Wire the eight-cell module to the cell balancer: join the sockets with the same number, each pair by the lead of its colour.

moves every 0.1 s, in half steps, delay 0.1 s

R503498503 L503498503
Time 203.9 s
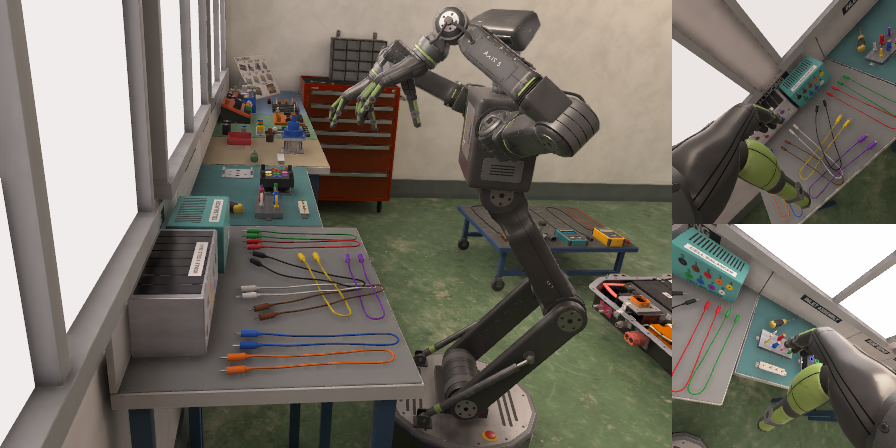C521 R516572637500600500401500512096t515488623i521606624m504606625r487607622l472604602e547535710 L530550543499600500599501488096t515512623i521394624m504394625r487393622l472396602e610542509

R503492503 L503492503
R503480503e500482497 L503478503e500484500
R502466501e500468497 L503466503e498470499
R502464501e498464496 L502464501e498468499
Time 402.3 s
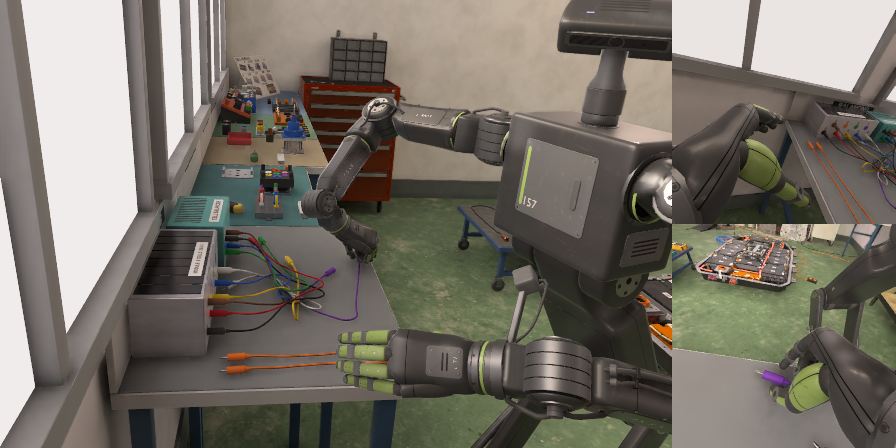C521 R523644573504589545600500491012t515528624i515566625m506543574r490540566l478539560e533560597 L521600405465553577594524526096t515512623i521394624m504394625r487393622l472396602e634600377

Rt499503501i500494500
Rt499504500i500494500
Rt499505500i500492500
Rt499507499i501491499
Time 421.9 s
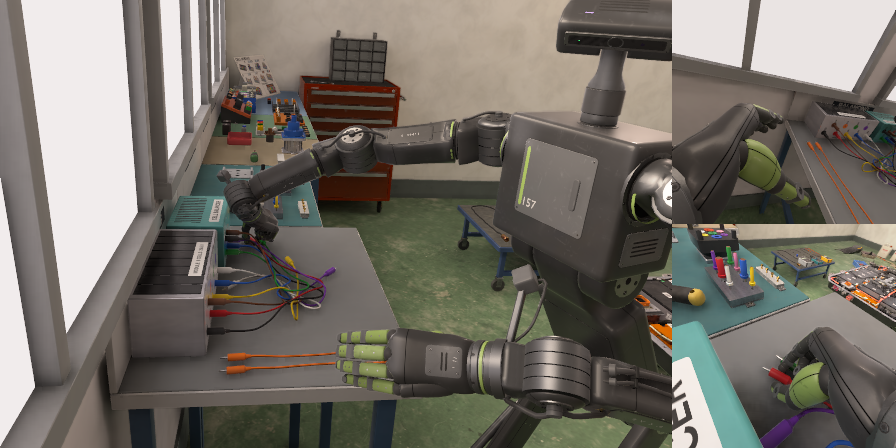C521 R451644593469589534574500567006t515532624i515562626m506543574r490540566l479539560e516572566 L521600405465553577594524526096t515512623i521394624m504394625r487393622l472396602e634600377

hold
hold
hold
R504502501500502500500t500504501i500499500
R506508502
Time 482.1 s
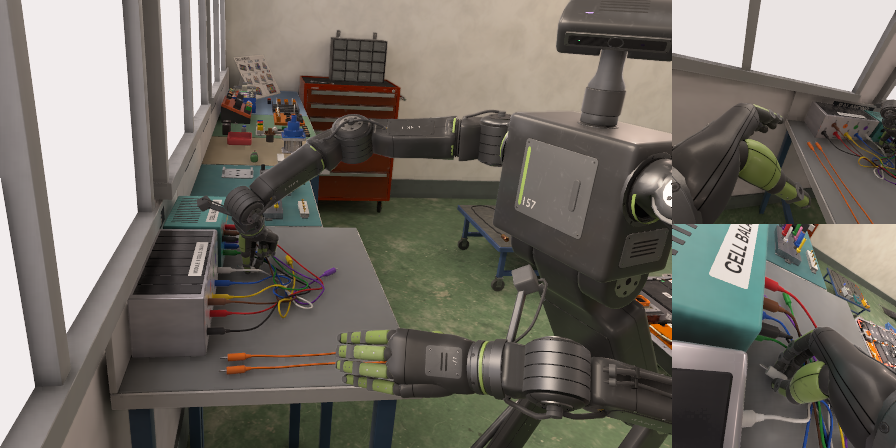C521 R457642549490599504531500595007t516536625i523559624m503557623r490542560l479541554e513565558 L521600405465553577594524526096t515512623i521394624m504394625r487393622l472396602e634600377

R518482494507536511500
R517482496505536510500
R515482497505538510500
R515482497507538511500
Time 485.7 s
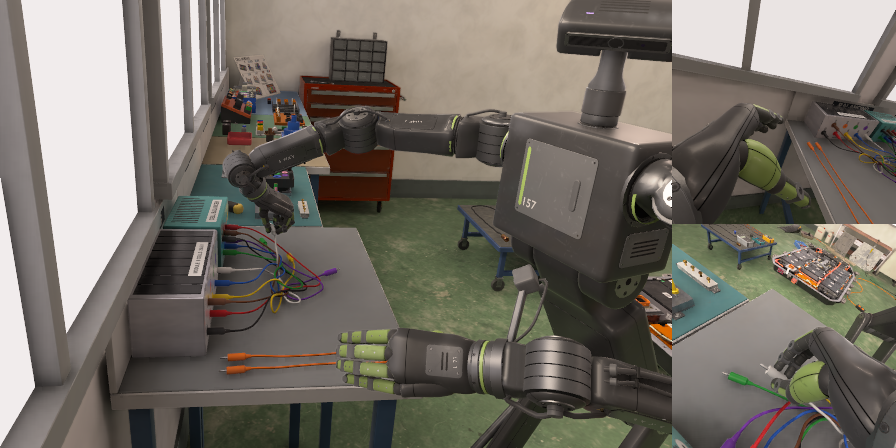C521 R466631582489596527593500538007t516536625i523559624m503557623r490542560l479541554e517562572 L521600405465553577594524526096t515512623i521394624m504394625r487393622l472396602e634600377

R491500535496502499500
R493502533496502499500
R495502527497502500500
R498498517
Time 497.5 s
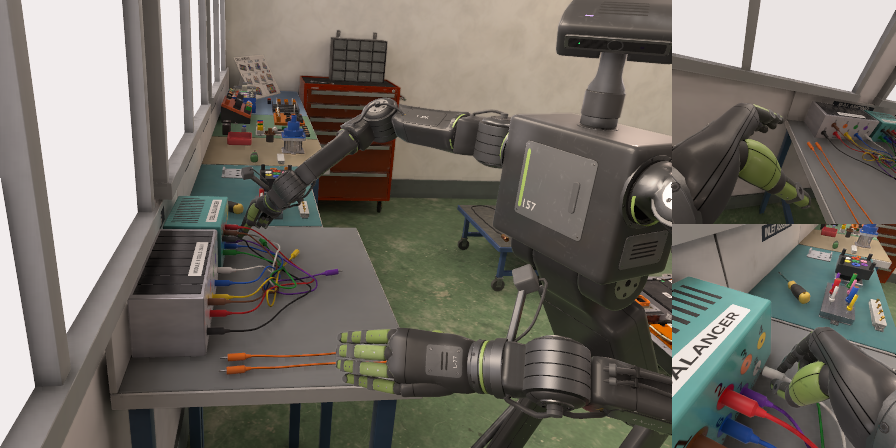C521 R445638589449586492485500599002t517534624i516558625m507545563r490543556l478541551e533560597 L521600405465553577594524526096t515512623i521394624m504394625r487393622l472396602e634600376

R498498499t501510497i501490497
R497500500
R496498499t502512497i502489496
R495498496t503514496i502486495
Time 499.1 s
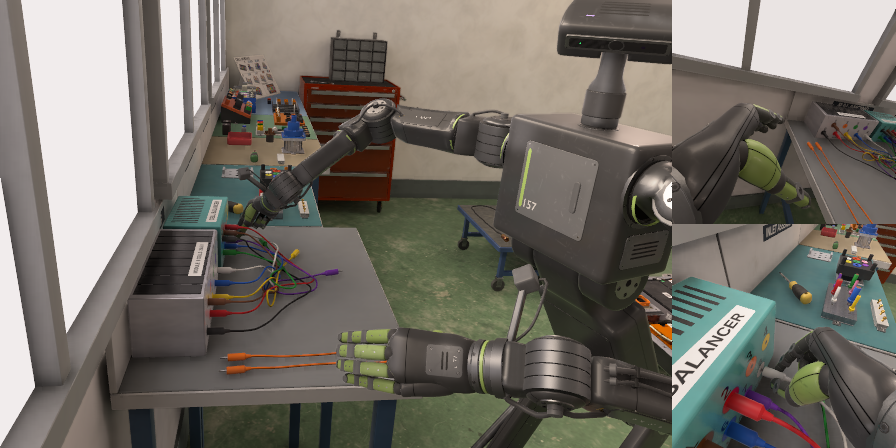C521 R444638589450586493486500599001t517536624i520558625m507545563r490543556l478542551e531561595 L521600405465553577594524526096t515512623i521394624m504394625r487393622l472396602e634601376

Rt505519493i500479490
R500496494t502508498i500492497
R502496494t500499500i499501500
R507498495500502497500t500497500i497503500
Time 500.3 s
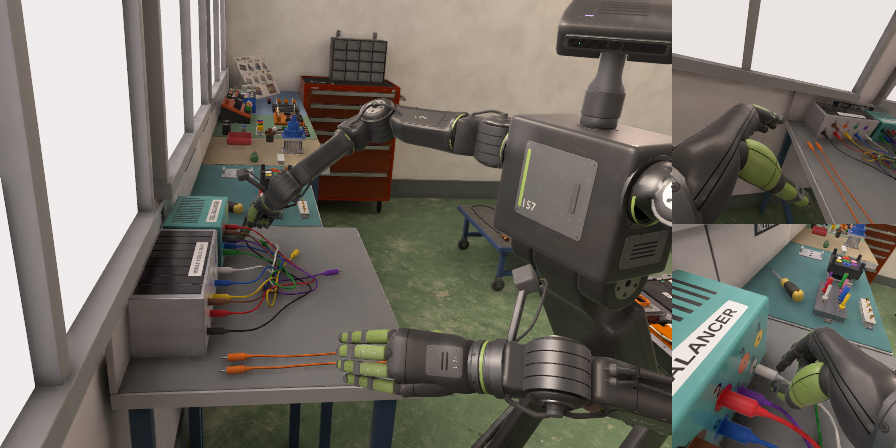C521 R446639589454589496490499600006t517532625i518561626m507544566r490543558l478541553e531560595 L521600405465553577594524526096t515512623i521394624m504394625r487393622l472396602e634600376

Rt498505500i498495500
R504498498498500499500t499505500i500494500l501499504
Rt500506500i501493500
Rt500505500i501493500
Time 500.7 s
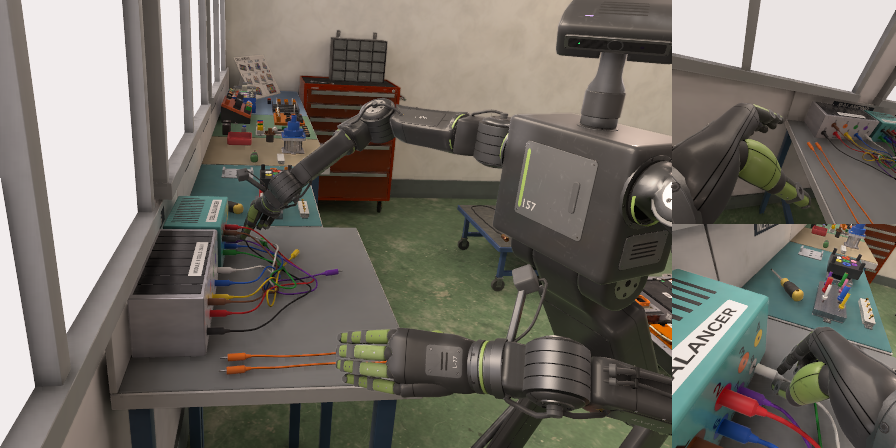C521 R447639588454589496490500600000t515535625i516557626m507543574r490541566l479539559e531560595 L521600405465553577594524526096t515512623i521394624m504394625r487393622l472396602e634600376

Rt500504499i500495498
Rt501513495i502486494m500500498r500500498l500500498
Rt503526490i505475489m500500497r500500497
R503496497499500502500t503530488i505473487m500500497l501500497
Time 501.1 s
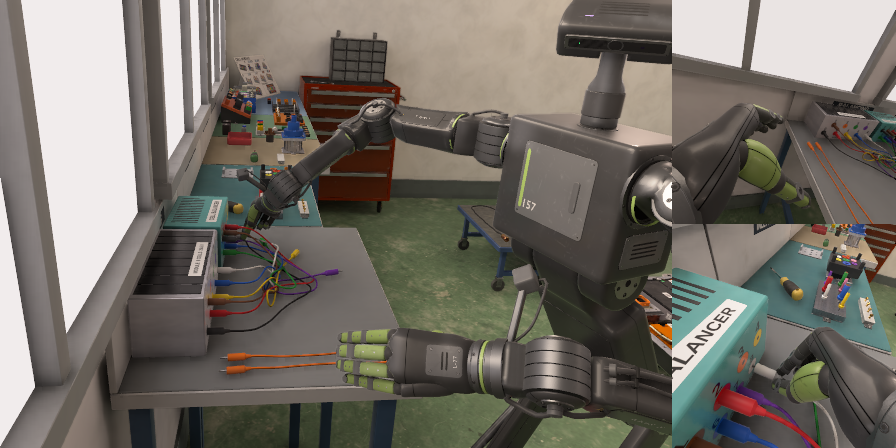C521 R447639589455589496491500600000t515536625i516553626m507544574r490541566l479539559e531560595 L521600405465553577594524526096t515512623i521394624m504394625r487393622l472396602e634600376

R500496497t503527489i505476489m500500497r500500497
R497494497t503525490m500500497r500500497l501501498
R494494495t503525490m500500497l501501498
R491492492t503528488i505472487m500500497r500500497l500500498
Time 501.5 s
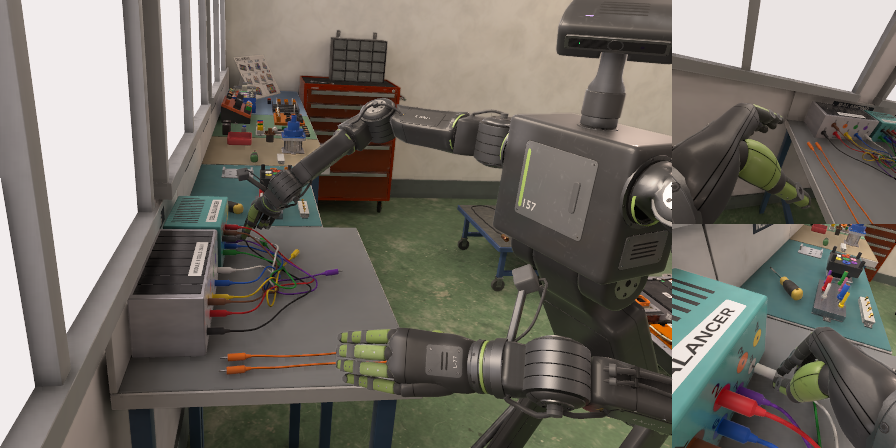C521 R447639589454589495491501600000t515538625i516553626m507544570r490540562l479539556e531560595 L521600405465553577594524526096t515512623i521394624m504394625r487393622l472396602e634600376

R489492491t504530486i506469485m500500497l500500498
Rt504531486i506469484m500500497r500501497l500500498
Rm500500497r500501497l500501498
Rm500500497l500501498
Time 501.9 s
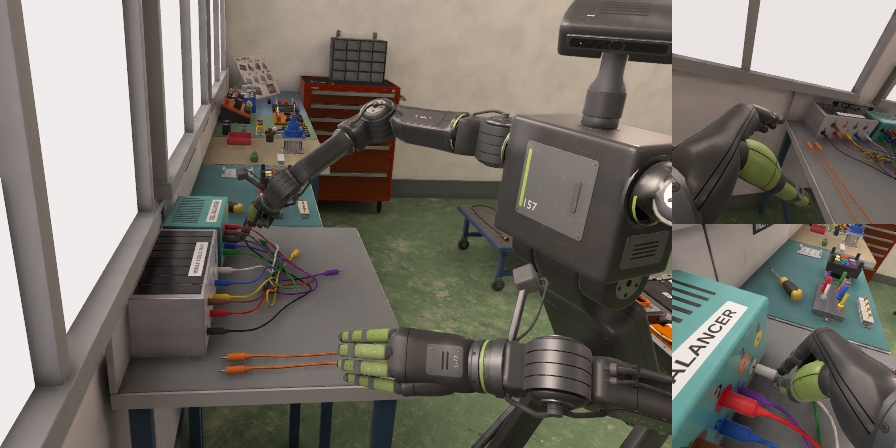C521 R447638588455589496491500600000t514539625i516554626m507544566r490541559l479540553e530560594 L521600406465553577594524526096t515512623i521394624m504394625r487393622l472396602e633601377

hold
R490494494m500501498r500501499l500501499
R488492492
R485492490
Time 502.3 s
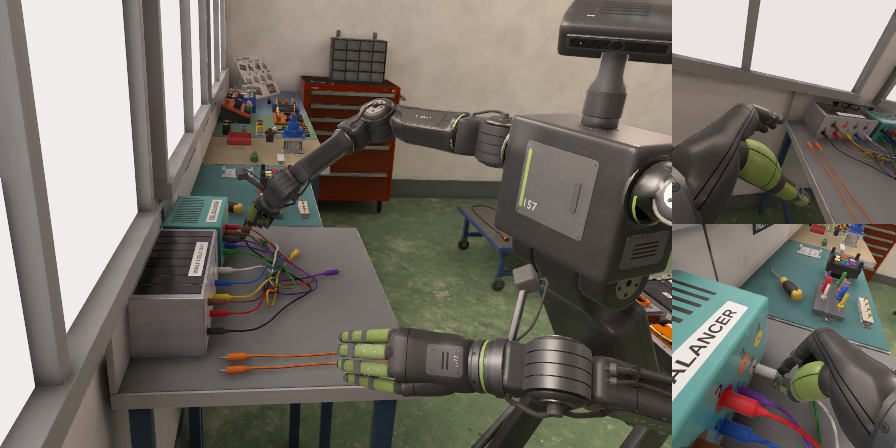C521 R446638589455589496492500600000t514539625i516555626m507544563r490541557l478541551e530560594 L521600406465553577594524526096t515512623i521394624m504394625r487393622l472396602e634601376

R482494487
R480494486
R479494485
hold
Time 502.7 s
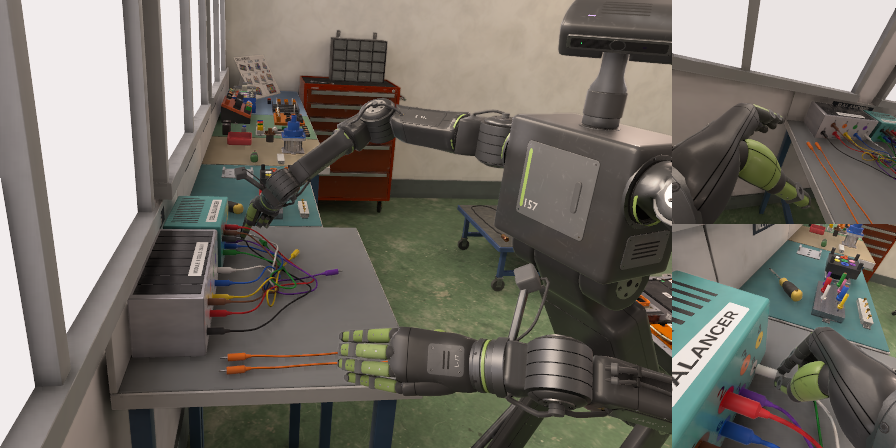C521 R446638589455589496492500600000t513540624i516556627m507545562r490542556l478542551e530560593 L521600406465553577594524526096t515512623i521394624m504394625r487393622l472396602e634601376

hold
R479496485
R477496483
R476494482
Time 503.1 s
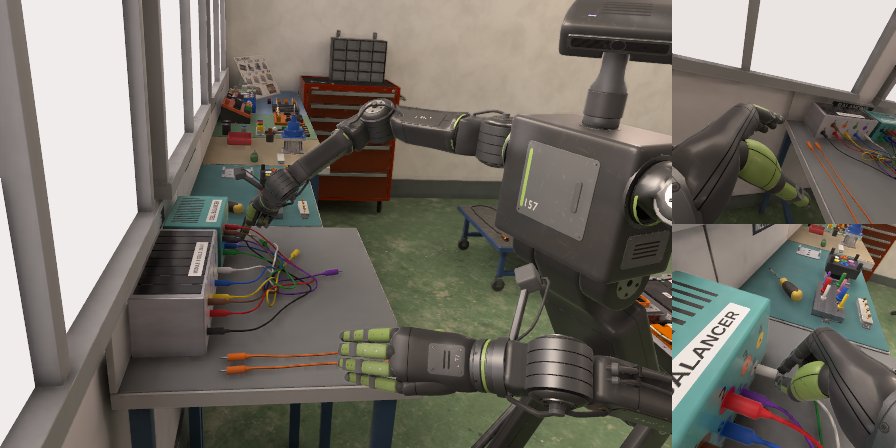C521 R445638588455589496492500600000t513541624i516556627m507545562r490542556l478542551e529560593 L521600406465553577594524526096t515512623i521394624m504394625r487393622l472396602e634601376

R480494486
hold
hold
hold
R494496492t505525489i506470486m500500501r499501500
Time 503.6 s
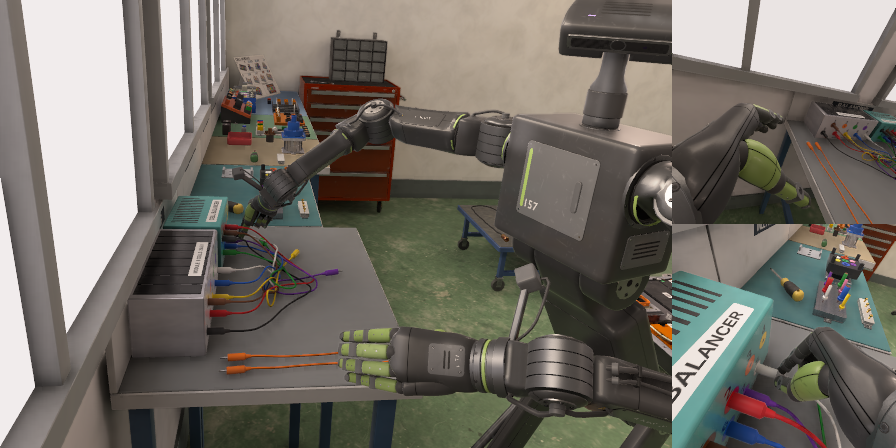C521 R445638588455589497492500600000t513541624i516556627m507545562r490542556l478542551e529561592 L521600406465553577594524526096t515512623i521394624m504394625r487393622l472396602e634601376

R506494500t504510495i503485494m500499505r500499502l501499503
R507478501499500502500t502493499i500503498m500498508r500498507l501498507
R508456497500506500500t501488500i499510499m500500506r500498508l500498505
R515424489500516497500t500487500i498511498m499501505r500499506
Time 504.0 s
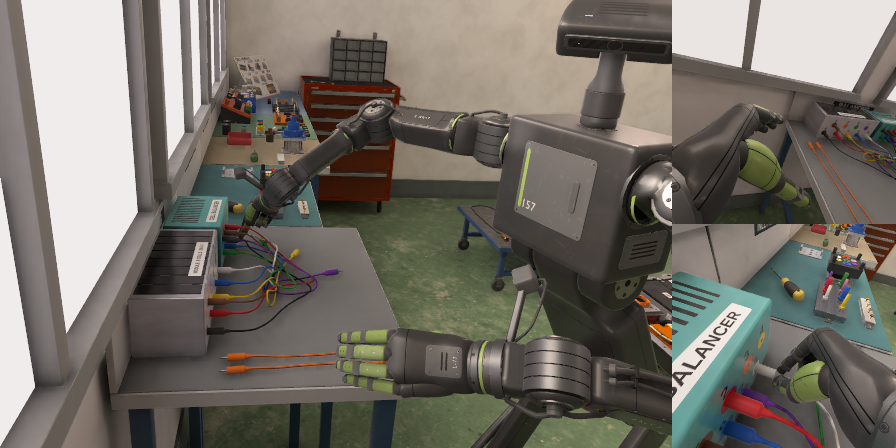C521 R445637588455589496492501600000t515539624i516556626m507543567r490541559l479540554e530560594 L520600405465553577594524526096t515512623i521394624m504394625r487393622l472396602e634601376

R526412485500524494500t500491501i499509500m499501504r500501503l500500502
R532428469501530493500t500497500i500503500m500500502r500500502e486474483
R535456453499534492500i500500501m500500502e472478465
R534478442499536492500t500501500m500499501l500500501
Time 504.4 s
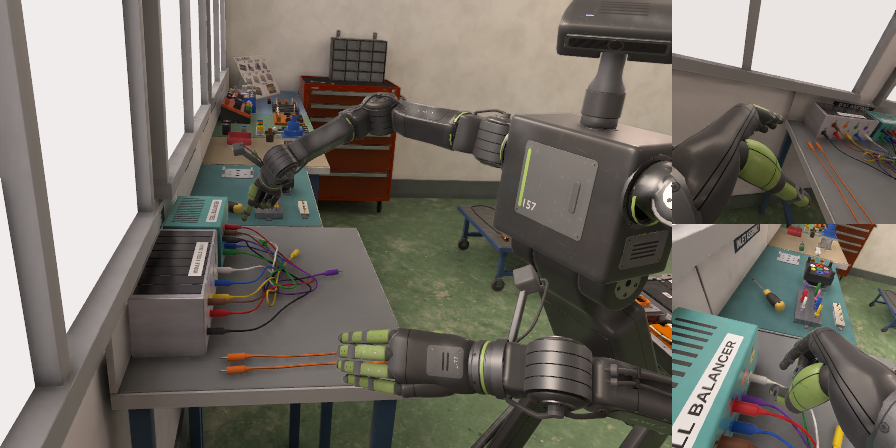C521 R450622585458591503508501600013t515527624i515566625m506544573r490541565l478540558e530555595 L521600405465553577594524526096t515512623i521394624m504394625r487393622l472396602e634600376

R538492437499538492500
R539496436498538493500m500500501
R541498437497536492500
R541496437497536492500
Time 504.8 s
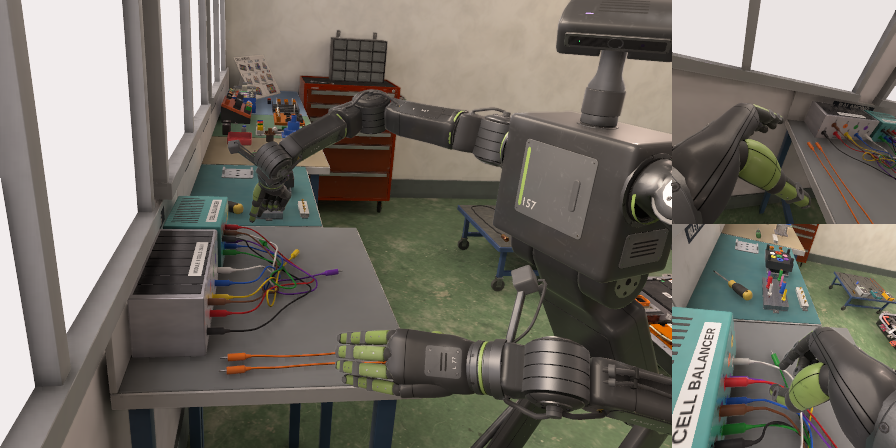C521 R458619572465593512535501594012t515528624i515566626m506543574r490540566l478540559e524554585 L520600405465553577594524526096t515512623i521394624m504394625r487393622l472396602e634600377

R539498436497536492500
R538498437495536493500e475492447
R536498439495536493500e477486446
R538496440494536495500e481488452
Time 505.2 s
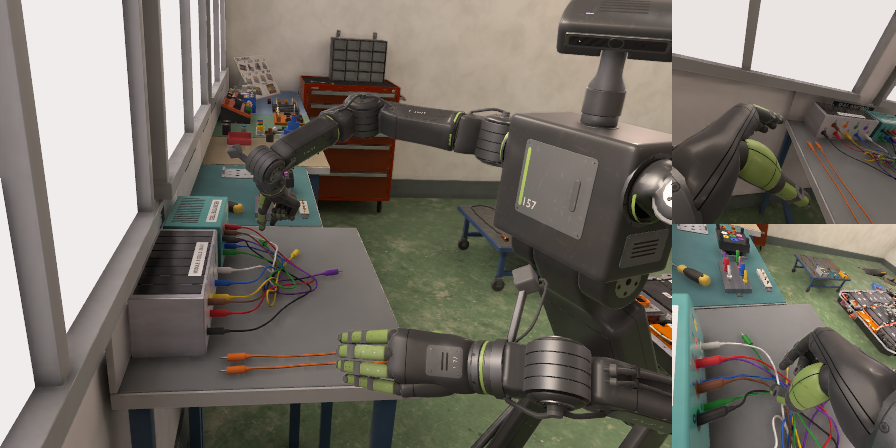C521 R466619559474595518558501581012t515528624i515566626m506544574r490540566l478540559e518554575 L521600405465553577594524526096t515512623i521394624m504394625r487393622l472396602e634600377

R539498439492536493500e485494459
R539496439491536495500e487488460
R538498440493536496500e490488462
R538502440493536496500
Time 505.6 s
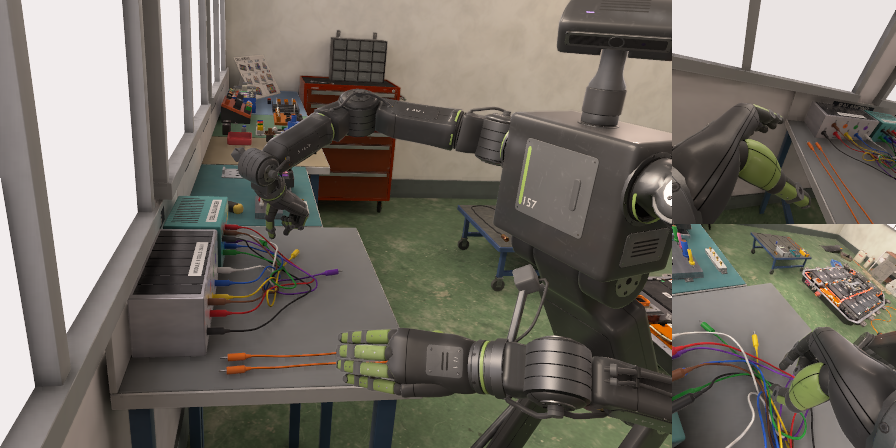C521 R475619546483597519578501563012t515528624i515566626m506544574r490540566l478540559e515551566 L521600405465553577594524526096t515512623i521394624m504394625r487393622l472396602e634600377

R537508442493534496500
R533524452493530496500
R527542462494526498500
R515552479495518496500
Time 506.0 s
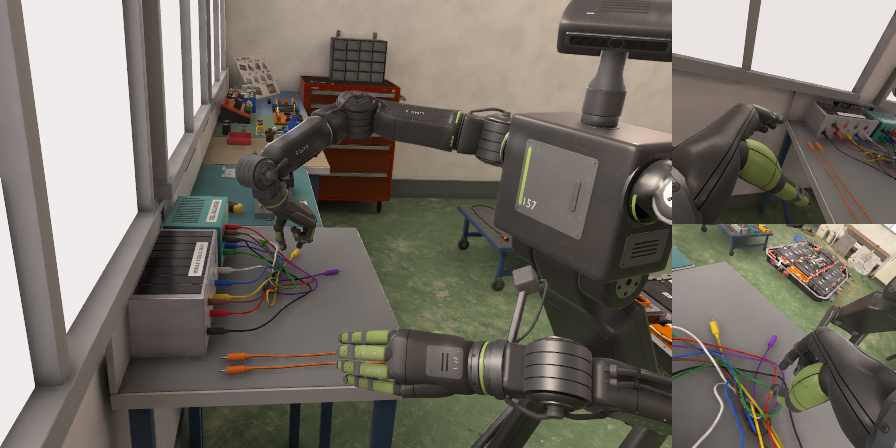C521 R482622533490598518591501541012t515528624i515566626m506544574r490540566l478540559e514553561 L521600405465553577594524526096t515512623i521394624m504394625r487393622l472396602e634600377

R507554492
R503548500498504499500
R502538501498502499500
R500520503
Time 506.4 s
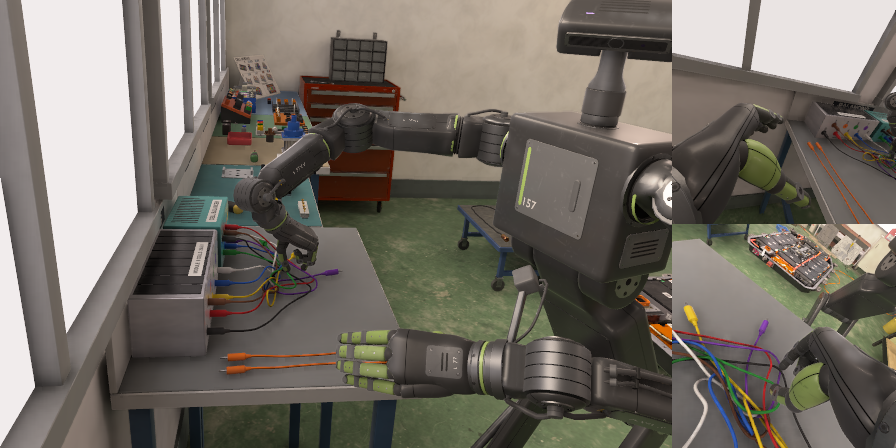C521 R484633530494598517595500533012t515528624i515566626m506544574r490540566l478540559e513559558 L521600405465553577594524526096t515512623i521394624m504394625r487393622l472396602e634600377

hold
hold
hold
hold
R503514500497504500500t500504500i500495500
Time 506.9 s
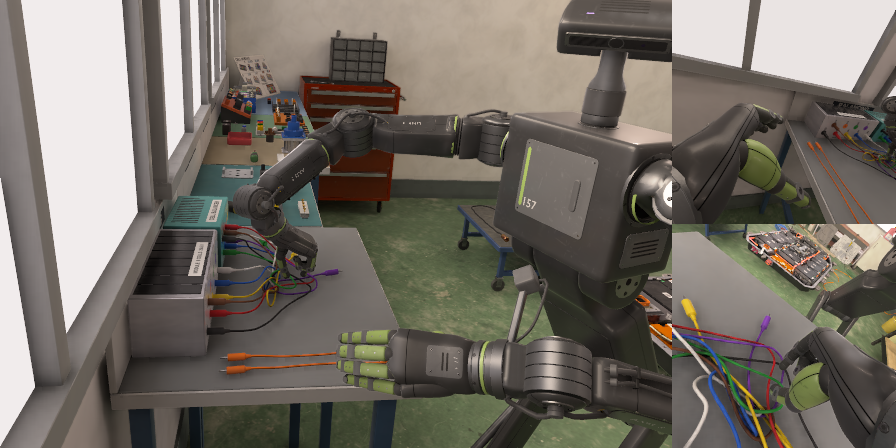C521 R484636530495599516595500532012t515528624i515566626m506544574r490540566l478540559e513561557 L521600405465553577594524526096t515512623i521394624m504394625r487393622l472396602e634600377

R504530498497508500500
R506536500496508499500t500504500
R504528501496508499500t500504499i501494498
R503516503t501512496i502486495m500500497r500500498l501500498
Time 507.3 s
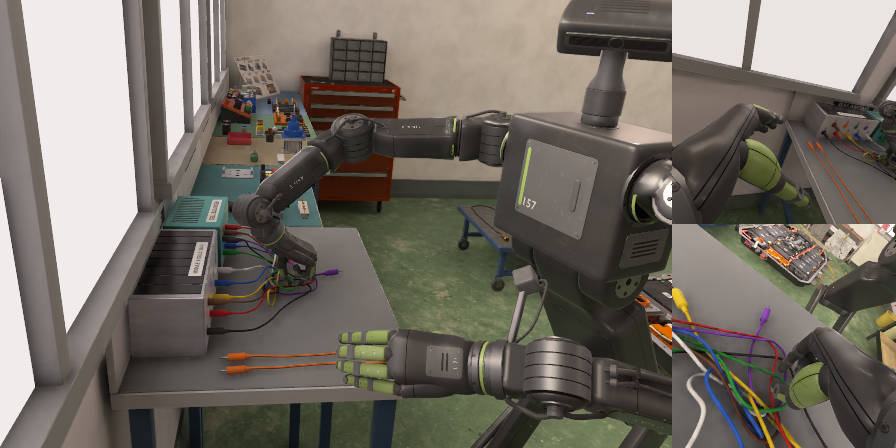C521 R484642530496599514596500528006t515532624i515561626m506544574r490540566l478540559e513564557 L521600405465553577594524526096t515512623i521394624m504394625r487393622l472396602e634600377

Rt500502499i500496499m500499500r500500499l501500500
Rt501507498i501493498m500500498r500500498l501500499
Rt501512496i502489496m500500497r500500497l500500498
Rm500500497
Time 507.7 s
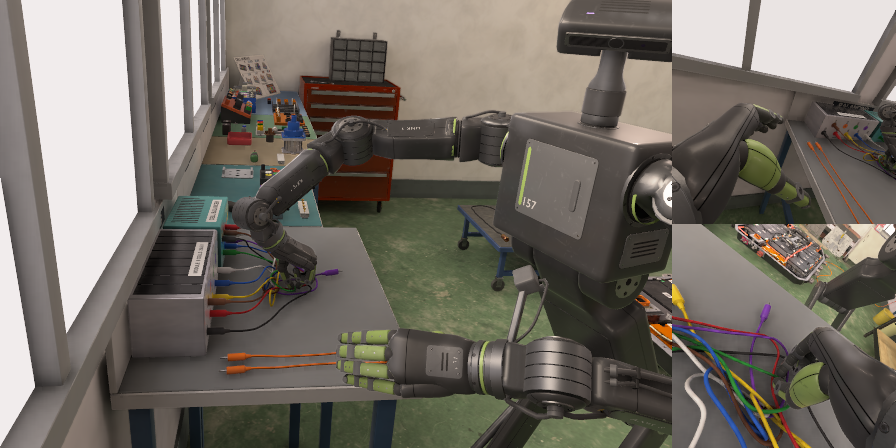C521 R485644530496599514597500526000t516538622i517552623m506544573r490540564l479540558e513565557 L521600405465553577594524526096t515512623i521394624m504394625r487393622l472396602e634600377

Rt501509497i502492497m500500497r500500497l500500498
Rm500500497r500500497l501501498
Ri501492497m500500497l501501498
Rm500500497r500500497l500501498
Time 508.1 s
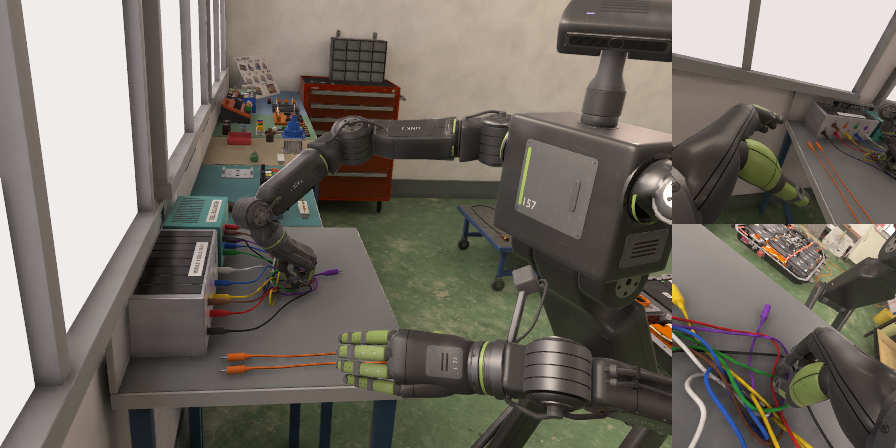C521 R484644530496599514596500526000t516539622i518552623m506544568r490540561l479540555e513565557 L521600405465553577594524526096t515512623i521394624m504394625r487393622l472396602e634600377

Rm500500497l500500498
Rm500500497r500501497l500500498
Rm500500497l500501498
Rm500501498
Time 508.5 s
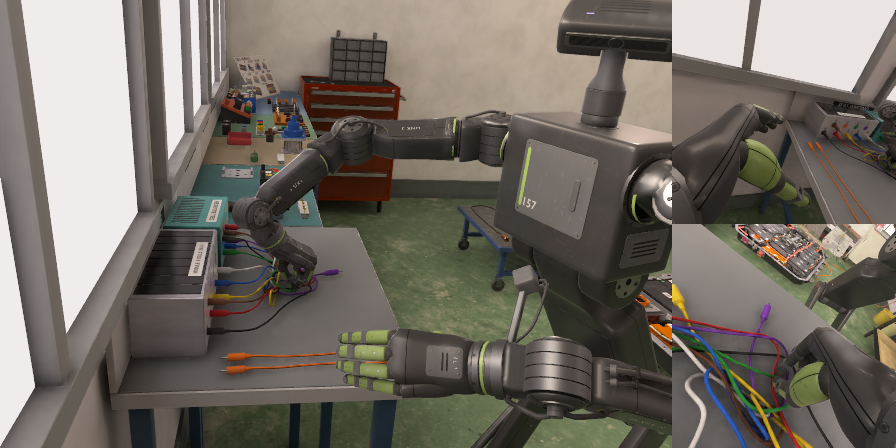C521 R485643530496599514596500526000t516539622i517552623m506544565r490540558l479541552e513565557 L521600405465553577594524526096t515512623i521394624m504394625r487393622l472396602e634600377

Rm500501498r499501499l500501499
R504490498496498499500
R508480494494492498500r500502499
R513476485494488498500
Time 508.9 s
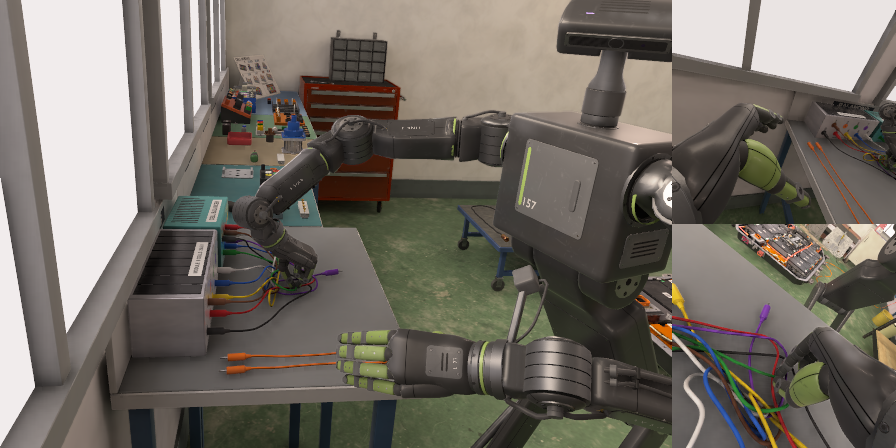C521 R485642529497599512596500527000t516539622i517552623m507545563r490541556l478542551e513565557 L521600405465553577594524526096t515512623i521394624m504394625r487393622l472396602e634600377

R520476477491484498500
R524482468493482496500
R528488464494482498500
R530492462496482499500
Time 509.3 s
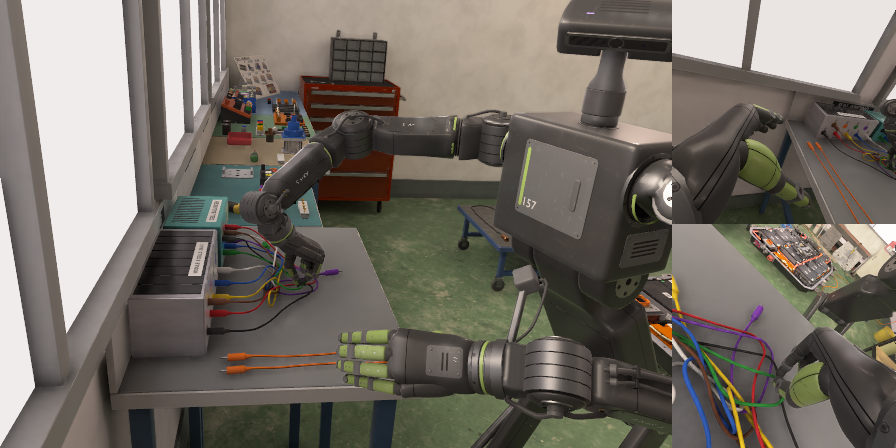C521 R489638524498600507592500539000t516539622i517552623m507545563r490543556l478542551e513562558 L521600405465553577594524526096t515512623i521394624m504394625r487393622l472396602e634600377

R528492464496484499500
R527492468497486497500
R522494474497488497500
R512496486
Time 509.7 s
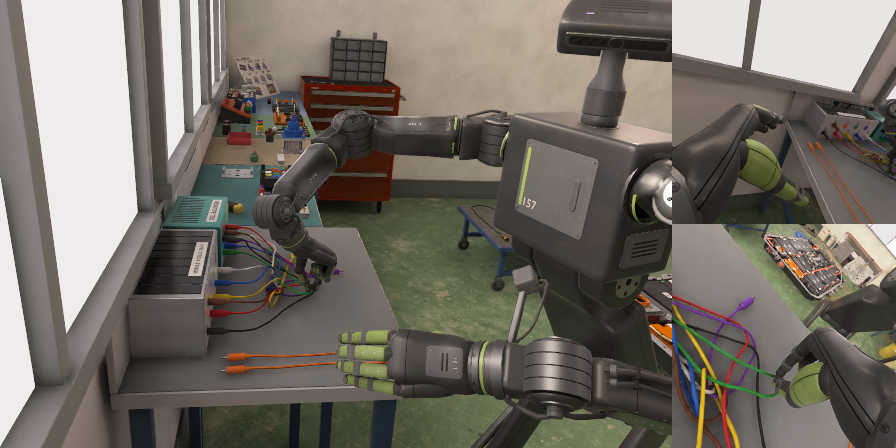C521 R495637516498600504587500550000t516539622i517552623m507545563r490543556l478542551e513561555 L521600405465553577594524526096t515512623i521394624m504394625r487393622l472396602e634600377

R505498497
hold
R503498503500498500500
R502498501
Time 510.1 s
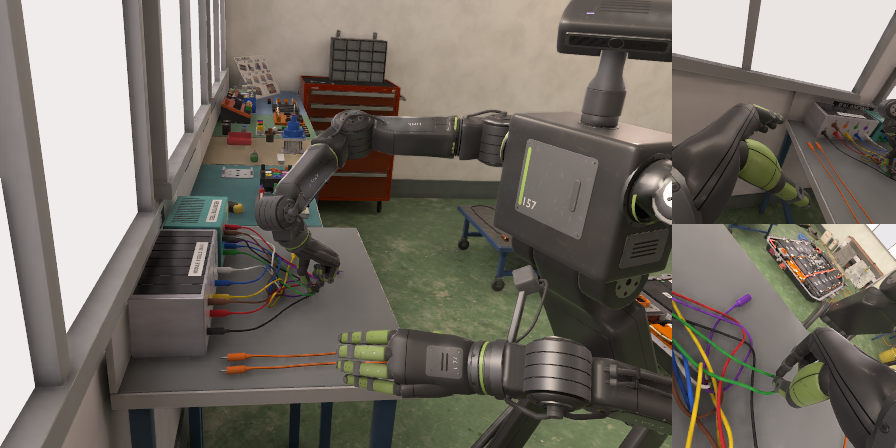C521 R495637515498600503586500551000t516539622i517552623m507545563r490543556l478542551e512561555 L521600405465553577594524526096t515512623i521394624m504394625r487393622l472396602e634600377

hold
hold
R500506506502502501500t500509497r499500500
R497512510503504503500t500504499i500497499m500499503r499499502l501499502
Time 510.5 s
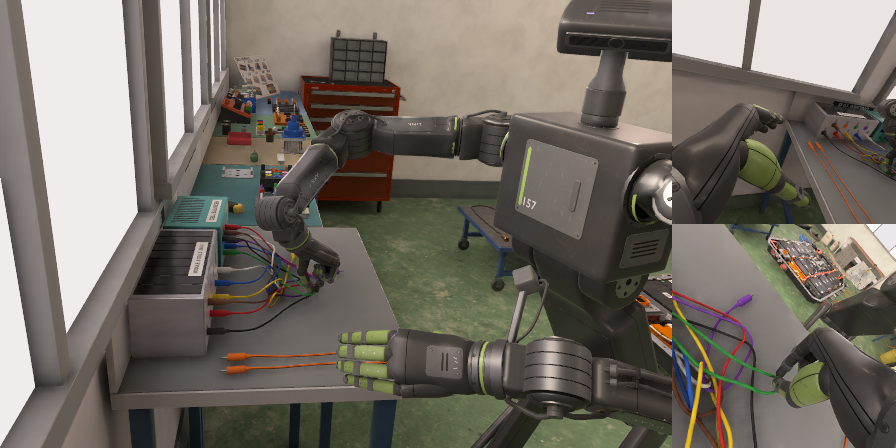C521 R495637515498600503586500552000t516539622i517552623m507545563r490543556l478542551e512561554 L521600405465553577594524526096t515512623i521394624m504394625r487393622l472396602e634600377

R495514512503506503500t499498501i499505501m500499507r500498507l501499503
R495510512503504503500t500495502i499508502m500498508r500498505l501498507
R493496518503502503500t500494502i499509502m500500508
R489480522503502503500t500496501i499505501r500500502l500499504
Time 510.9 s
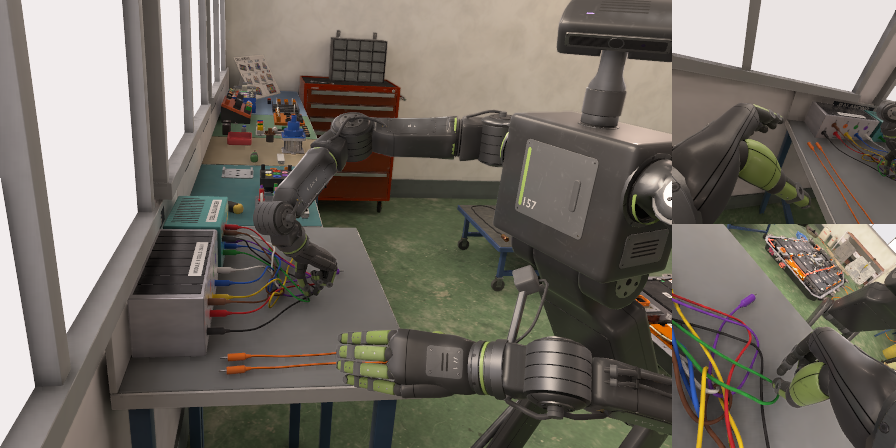C521 R494640517497600506587500549000t515536624i516557625m507543570r490541561l479540556e512563554 L521600405465553577594524526096t515512623i521394624m504394625r487393622l472396602e634600377

R482476537503502503500m500500502r500500502e501482514
R476484553504504501500m500500501r500500502l500500502
R472494560504506501500r500500502
R469498563503504503500r500500502
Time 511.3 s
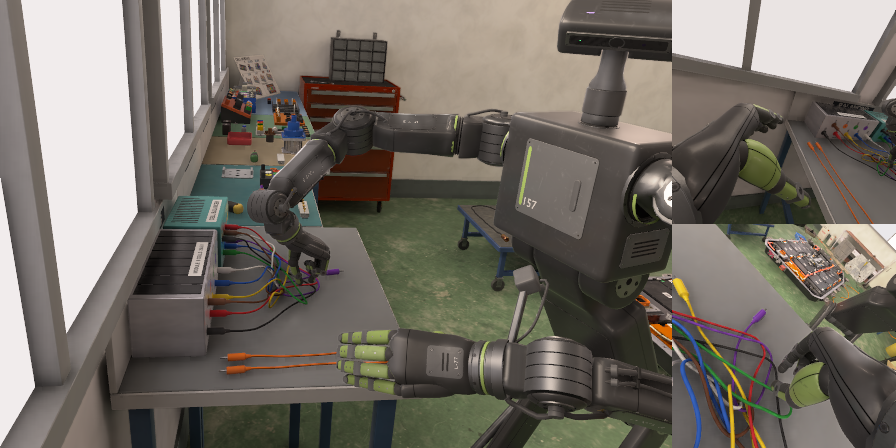C521 R489636526496600509589500546004t515533624i515561625m507543574r490540564l478539559e513560558 L521600405465553577594524526096t515512623i521394624m504394625r487393622l472396602e634600377

R469500563505504504500r500500502
R472500560506506502500
R477500551
R483500538502502501500
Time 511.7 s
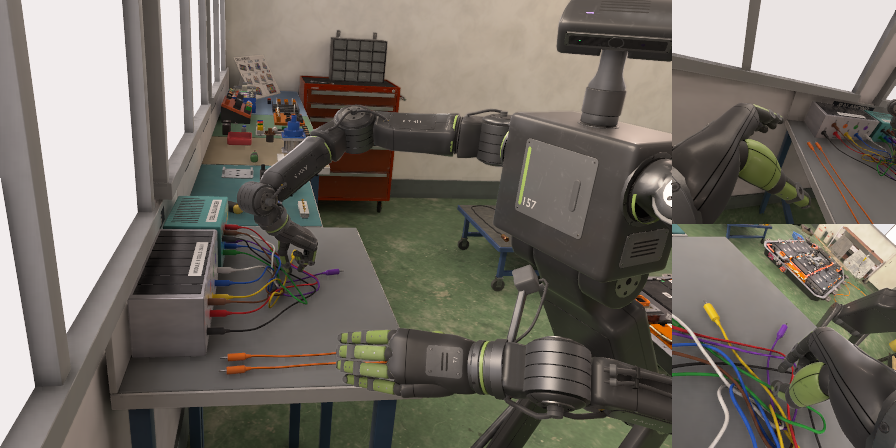C521 R483637539495599512590500543004t515533624i515561625m507543574r490540566l478540560e514560563 L521600405465553577594524526096t515512623i521394624m504394625r487393622l472396602e634600377

R492500522502502501500
hold
hold
hold
